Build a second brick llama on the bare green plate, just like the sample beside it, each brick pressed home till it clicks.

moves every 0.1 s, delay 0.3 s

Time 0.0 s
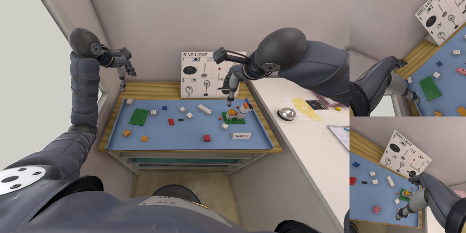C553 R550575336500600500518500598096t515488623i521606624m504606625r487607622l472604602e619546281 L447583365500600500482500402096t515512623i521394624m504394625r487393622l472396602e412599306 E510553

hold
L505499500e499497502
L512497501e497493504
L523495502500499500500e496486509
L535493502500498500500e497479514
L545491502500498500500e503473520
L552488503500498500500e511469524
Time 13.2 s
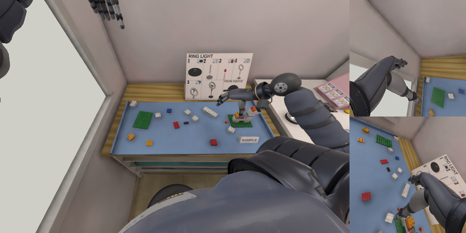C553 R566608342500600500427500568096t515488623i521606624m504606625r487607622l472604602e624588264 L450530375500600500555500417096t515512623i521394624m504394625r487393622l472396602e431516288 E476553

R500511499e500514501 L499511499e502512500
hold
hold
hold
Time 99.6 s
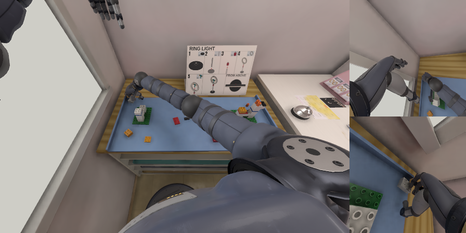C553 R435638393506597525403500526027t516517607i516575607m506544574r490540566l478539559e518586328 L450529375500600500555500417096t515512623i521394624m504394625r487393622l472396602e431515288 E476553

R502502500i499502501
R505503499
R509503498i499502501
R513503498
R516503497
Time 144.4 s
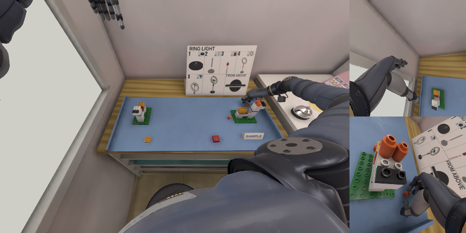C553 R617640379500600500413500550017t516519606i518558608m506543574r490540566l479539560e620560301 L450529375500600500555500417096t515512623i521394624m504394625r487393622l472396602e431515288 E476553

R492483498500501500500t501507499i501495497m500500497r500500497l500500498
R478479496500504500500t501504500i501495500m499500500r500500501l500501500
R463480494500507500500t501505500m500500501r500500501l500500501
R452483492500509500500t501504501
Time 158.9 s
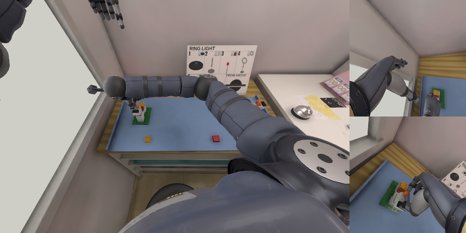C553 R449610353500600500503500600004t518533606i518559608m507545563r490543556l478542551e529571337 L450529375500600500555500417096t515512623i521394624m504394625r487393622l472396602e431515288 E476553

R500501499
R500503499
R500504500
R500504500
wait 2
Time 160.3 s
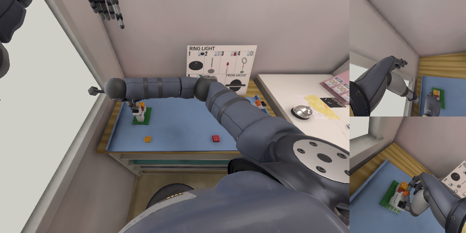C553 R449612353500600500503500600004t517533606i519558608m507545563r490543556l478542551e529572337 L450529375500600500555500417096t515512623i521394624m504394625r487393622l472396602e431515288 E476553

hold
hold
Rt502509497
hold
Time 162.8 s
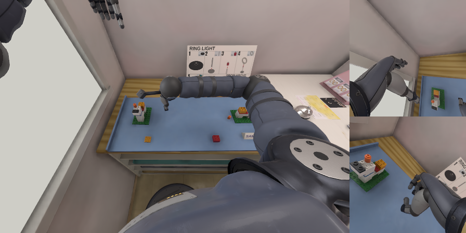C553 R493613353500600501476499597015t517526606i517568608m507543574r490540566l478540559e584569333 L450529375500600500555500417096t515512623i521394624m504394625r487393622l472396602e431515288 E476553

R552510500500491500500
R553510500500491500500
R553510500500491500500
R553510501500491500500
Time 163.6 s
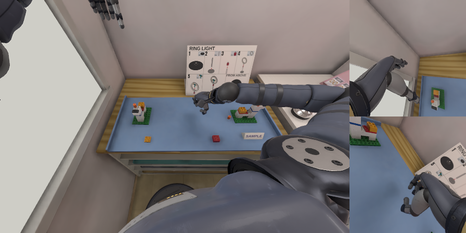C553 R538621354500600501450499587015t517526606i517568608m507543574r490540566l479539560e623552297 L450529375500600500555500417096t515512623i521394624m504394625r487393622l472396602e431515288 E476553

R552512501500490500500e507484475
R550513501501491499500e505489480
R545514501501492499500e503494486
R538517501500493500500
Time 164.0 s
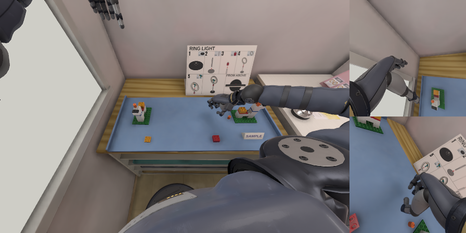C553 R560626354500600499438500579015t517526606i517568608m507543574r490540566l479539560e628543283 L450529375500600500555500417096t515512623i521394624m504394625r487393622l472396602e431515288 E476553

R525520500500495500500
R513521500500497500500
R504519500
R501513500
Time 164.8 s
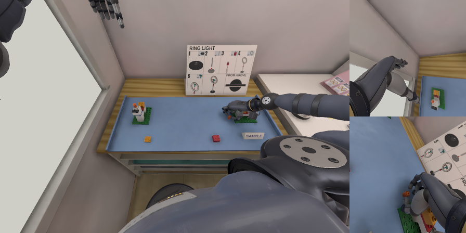C553 R581639354500600500429500571015t517526606i517568608m507543574r490540566l479539560e629544282 L451529375500600500555500417096t515512623i521394624m504394625r487393622l472396602e432515288 E476553

hold
R500499499t500505500i500494499
R501498498500499500500
hold
Ri500495500
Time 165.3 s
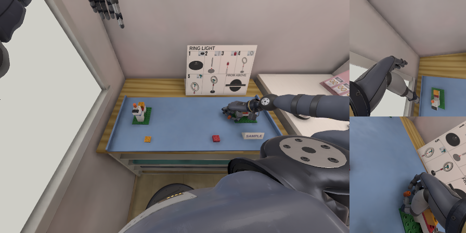C553 R581640354500600500429500571015t517526606i517568608m507543574r490540566l479539560e628544282 L450529375500600500555500417096t515512623i521394624m504394625r487393622l472396602e432515288 E476553

Rt500501500i500495500
Rt500502500
Rt500503500i500500501
Rt500501499i500498499
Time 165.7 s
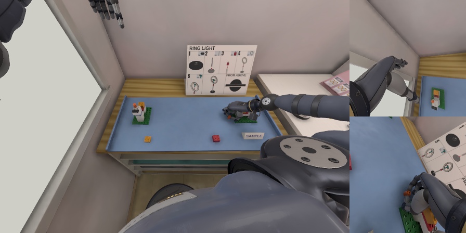C553 R581639354500600500429500570007t517531606i518562607m507543574r490540566l479539560e629544282 L450529375500600500555500417096t515512623i521394624m504394625r487393622l472396602e431515288 E476553

Rt501504498i501494497m500500498r500500498l500500498
Rt501507496i502491494m500500497r500500497
Ri502491495m500500497l501500497
Rt501509496i502490495m500500497r500500497
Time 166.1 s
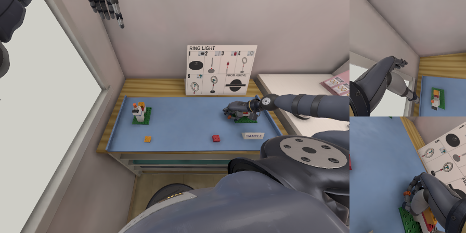C553 R581639354500600500429500570005t517532606i518560608m507543574r490540566l479539560e629544282 L450529375500600500555500417096t515512623i521394624m504394625r487393622l472396602e432515288 E476553

R499498500t501508497m500500497r500500497l501501497
R497491500m500500497
R492483500500501500500m500500497r500500497l500500498
R479479499500504500500m500500497l500500498
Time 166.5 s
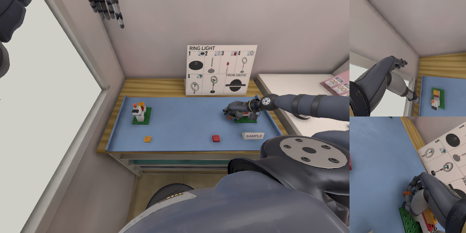C553 R581639354500600500429500570003t518533606i519559608m507543570r490540562l479539557e629544282 L450529375500600500555500417096t515512623i521394624m504394625r487393622l472396602e432515288 E476553

R466479499500507500500m500500497r500501497l500500498
R456482499500508500500
R452484499500509500500m500501498r499501498l500501498
R450486500500509500500
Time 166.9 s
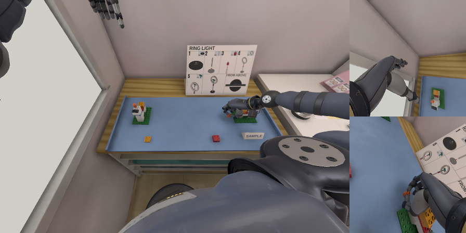C553 R575633354500600500431500573003t518533606i518559608m507543566r491540559l479540554e628541282 L450529375500600500555500417096t515512623i521394624m504394625r487393622l472396602e431515288 E476553

R448487500500510500500
R447487500500511500500m500501499r500501499l500501499
R447487500500511500500
R447487500500510500500
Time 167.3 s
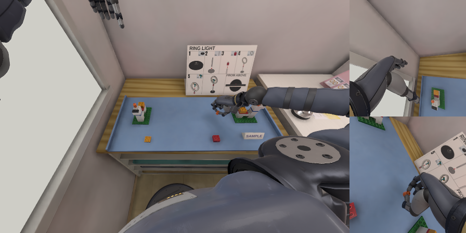C553 R554626353500600500441500581003t518533606i518559608m507544564r490541557l479541552e626547290 L450529375500600500555500417096t515512623i521394624m504394625r487393622l472396602e432515288 E476553

R446488499500510500500e469526546
R446488499500510500500e462523548
R447488499500510500500
R447488499500510500500
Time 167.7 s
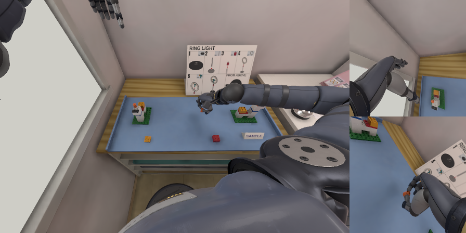C553 R532621353500600500454500589004t518533606i518559608m507545563r490542556l478542551e616559307 L450529375500600500555500417096t515512623i521394624m504394625r487393622l472396602e431514288 E476553

R447488499500510500500
R447488499500510500500
R446488499500510500500
R446488499500510500500e433506526
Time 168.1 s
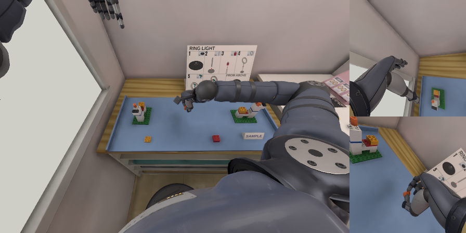C553 R509615353500600500467500595004t518533606i518559608m507545563r490542556l478542551e595568326 L450529375500600500555500417096t515512623i521394624m504394625r487393622l472396602e431515288 E476553

R446488499501510500500e435500521
R447488498501509500500
R447489498500509500500
R450491499500509500500
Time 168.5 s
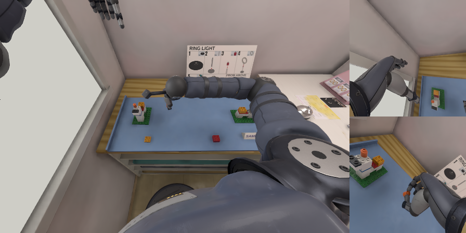C553 R486611353500600500482500598004t518533606i518559608m507545563r490542556l478542551e567571338 L450529375500600500555500417096t515512623i521394624m504394625r487393622l472396602e431515288 E476553

R455494499500508500500
R463499499500507500500
R471505499501505500500
R482508499501503500500e480501496
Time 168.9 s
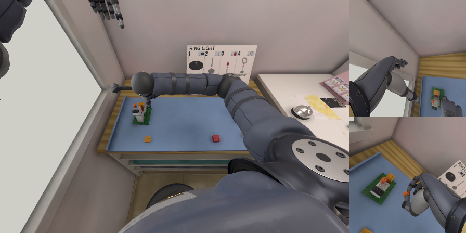C553 R464606352500600500496500600004t518533606i518559608m507545563r490542556l478542551e542571340 L450529375500600500555500417096t515512623i521394624m504394625r487393622l472396602e432515288 E476553

R493509500e493501498
R499507500500501501500e500500500
Re501502500
R500501500
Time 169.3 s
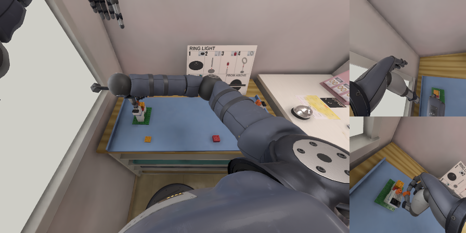C553 R453608352501600500502500600004t518533606i518559608m507545563r490542556l478542551e532571338 L451529375500600500555500417096t515512623i521394624m504394625r487393622l472396602e432515288 E476553

hold
hold
Rt500507497i502489493r500501500
hold
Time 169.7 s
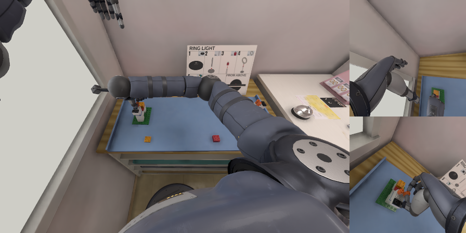C553 R453610352500600500503500600004t518533606i518559608m507545563r490542556l478542551e532572338 L450529375500600500555500417096t515512623i521394624m504394625r487393622l472396602e431515288 E476553

hold
hold
R500501500499500498500
R500501501499500496500
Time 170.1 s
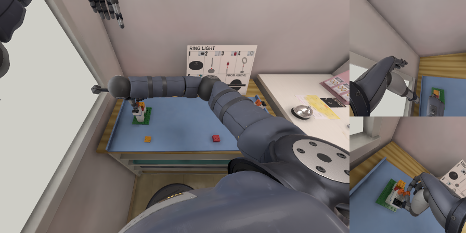C553 R453610352500600500503500600004t518533606i518559608m507545563r490543556l478542551e532572338 L451529375500600500555500417096t515512623i521394624m504394625r487393622l472396602e432515288 E476553

R499503501
R499504500
R500504500
R501502500
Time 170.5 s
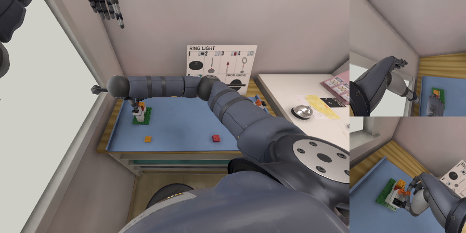C553 R453610352504600499503501600004t518533606i518559608m507545563r490543556l478542551e531571338 L450529375500600500555500417096t515512623i521394624m504394625r487393622l472396602e432515288 E476553

hold
hold
hold
R500503500t500509496i502487492
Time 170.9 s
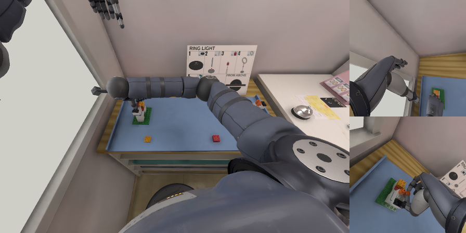C553 R453611353503600499503501600004t518533606i518559608m507545563r490543556l478542551e531572338 L450529375500600500555500417096t515512623i521394624m504394625r487393622l472396602e431515288 E476553

R500505500
R500506500t500510496
R500508499
hold
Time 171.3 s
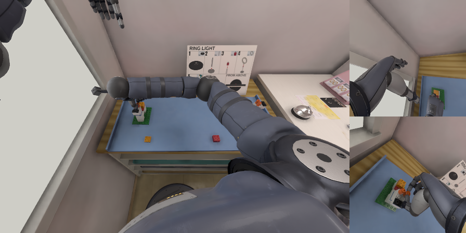C553 R453612353503600500503500600004t518533606i518559608m507545563r490543556l478542551e531572338 L450529375500600500555500417096t515512623i521394624m504394625r487393622l472396602e432515288 E476553

hold
hold
R500501500
R499496500500500500500
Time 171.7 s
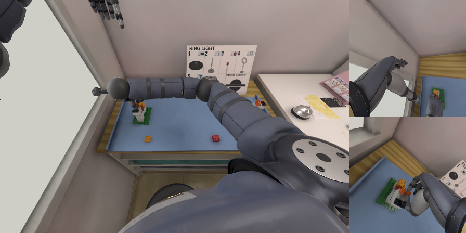C553 R453612353503600500503500600004t517533606i518559608m507545563r490543556l478542551e531573338 L450529375500600500555500417096t515512623i521394624m504394625r487393622l472396602e431515289 E476553

hold
hold
R499501500
R499503500
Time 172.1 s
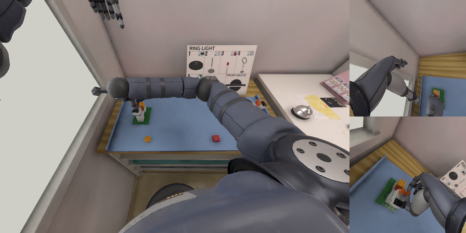C553 R453611352503600500503500600004t517533606i518559608m507545563r490543556l478542551e531572337 L450529375500600500555500417096t515512623i521394624m504394625r487393622l472396602e432515288 E476553

R500503500
R500503500
hold
hold
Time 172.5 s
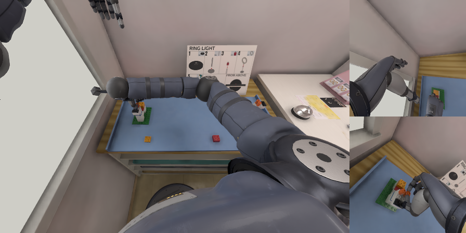C553 R453611353503600500503500600004t517533606i518559608m507545563r490543556l478542551e531572338 L450529375500600500555500417096t515512623i521394624m504394625r487393622l472396602e431515288 E476553

hold
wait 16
R500504500
R500506500
R500507500
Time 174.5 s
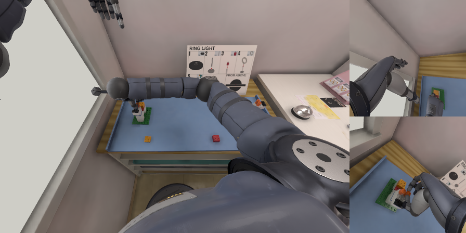C553 R453612353503600500503500600004t517533606i518559608m507545563r490543556l478542551e531572338 L450529375500600500555500417096t515512623i521394624m504394625r487393622l472396602e431515288 E476553

R500508500
Rt502510496
hold
hold
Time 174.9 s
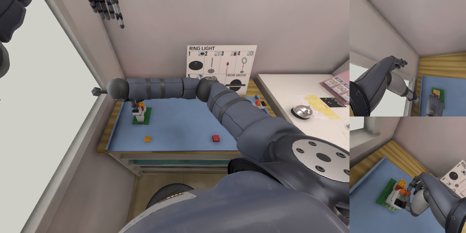C553 R452612353502600500503499600004t517533606i518559608m507545563r490543556l478542551e531573338 L451529375500600500555500417096t515512623i521394624m504394625r487393622l472396602e431515289 E476553

hold
R500504500
R500502500500500500500
R500501500
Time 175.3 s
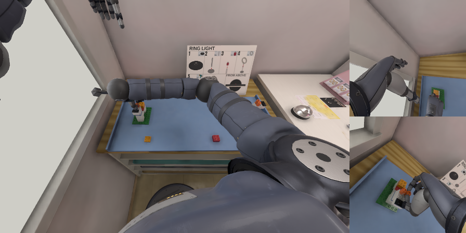C553 R452612353502600500503499600004t518533606i518559608m507545563r490543556l478542551e531573338 L450529375500600500555500417096t515512623i521394624m504394625r487393622l472396602e431515289 E476553

hold
R501502501
hold
hold
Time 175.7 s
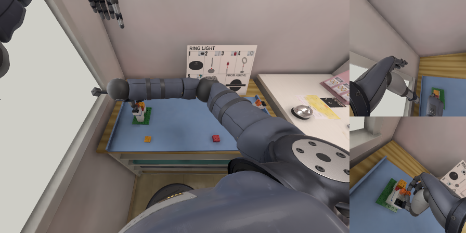C553 R453612353502600501503499600004t518533606i518559608m507545563r490543556l478542551e531573337 L450529375500600500555500417096t515512623i521394624m504394625r487393622l472396602e431515288 E476553

hold
R502502501
R503502502
hold
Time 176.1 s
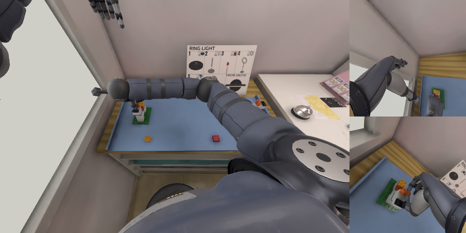C553 R453612353502600501503499600004t518533606i518559608m507545563r490543556l478542551e531573338 L450529375500600500555500417096t515512623i521394624m504394625r487393622l472396602e431515288 E476553

hold
hold
hold
R500502501
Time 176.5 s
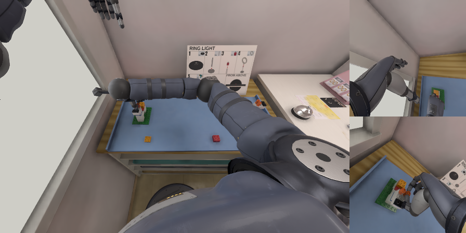C553 R453612353502600500503500600004t518533606i518559608m507545563r490543556l478542551e532573337 L450529375500600500555500417096t515512623i521394624m504394625r487393622l472396602e432515288 E476553

R500504500
R501505500
R501506500
hold
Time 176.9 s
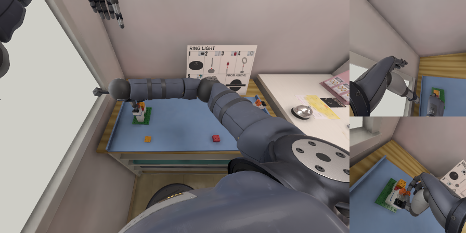C553 R453613353502600501503499600004t518533606i518559608m507545563r490543556l478542551e532573338 L450529375500600500555500417096t515512623i521394624m504394625r487393622l472396602e432515288 E476553

hold
hold
hold
hold
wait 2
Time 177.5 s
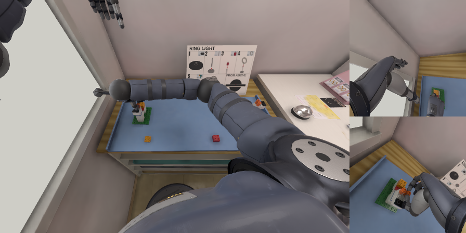C553 R453613353502600501503499600004t518533606i518559608m507545563r490543556l478542551e532574338 L450529375500600500555500417096t515512623i521394624m504394625r487393622l472396602e431515289 E476553

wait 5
Rt501509497i503487491
hold
Rt500508498i502489493
R500503500t500503499i501495497
R499501500500500500500t500499500i500501500
Rt500498500i500502500
R500501500t500496502i500503500
Rt500495501i500504500
Rt499489500i498511500m500499504r500499502l500499503
R500494499m500500506r500498506
R499487499t499492500i499507500m500500506r500499505l501498506e499491502
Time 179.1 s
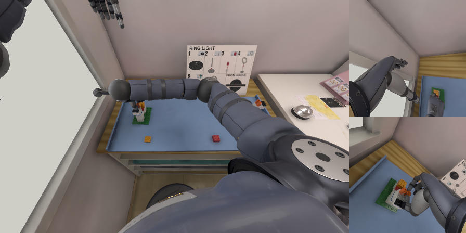C553 R453613353502600501503499600008t518530607i518561608m507545563r490543556l478542551e532574337 L450529375500600500555500417096t515512623i521394624m504394625r487393622l472396602e432515288 E476553

R496482495t500498500m499500506r500499503e495488502
R492481489500500501500t500501500m499499505r500500502l500500503e490486501
R489489485m500499504r500500502l500500502e490485501
R489499485499500501500r500500502l500500502e490487500
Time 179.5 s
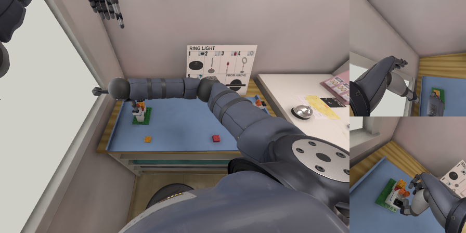C553 R453610353502600501503499600023t517520606i517572608m507545569r490541561l479540555e531571338 L451529375500600500555500417096t515512623i521394624m504394625r487393622l472396602e431515288 E476553

R493506491499500501500r500500502e494492500
R498508496r500500502e499494501
R500506499l500500501e501496501
Rr500499501
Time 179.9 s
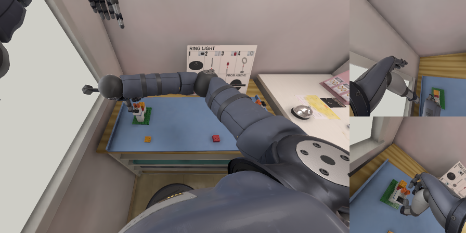C553 R449607347501600500503500600021t517521606i517572608m506544574r490541564l478539558e527566338 L451529375500600500555500417096t515512623i521394624m504394625r487393622l472396602e432515288 E476553

R500501500r500499501
hold
hold
hold
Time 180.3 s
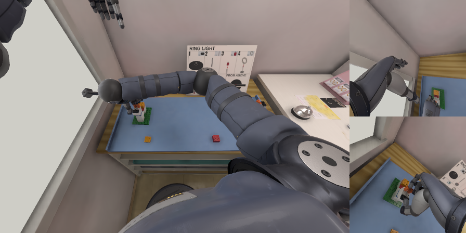C553 R449609347500600500503500600021t517522606i517572608m507544574r490541565l478539559e527565338 L451529375500600500555500417096t515512623i521394624m504394625r487393622l472396602e431515288 E476553

hold
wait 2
R501502499
R501504499
R501505499
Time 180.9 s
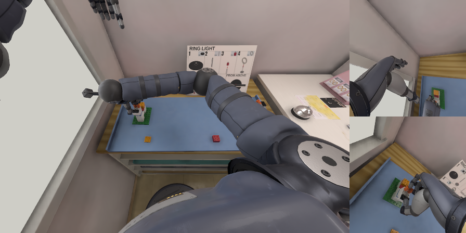C553 R449609347500600500503500600021t517522606i517572608m507544574r490540566l478539560e527565338 L450529375500600500555500417096t515512623i521394624m504394625r487393622l472396602e431515288 E476553

R501506500
R500507500
R500507499
hold
